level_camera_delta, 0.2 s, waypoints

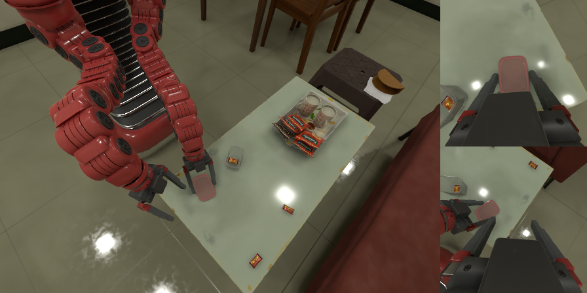R -87 565 145, 45 88 -12, -27 0 -96, 80. L -15 710 239, 21 87 -45, -91 0 -42, 70. Camera 724, 5 87 50, 100 -6 0

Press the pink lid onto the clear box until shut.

R500500500500500500500 L501500500500500500496
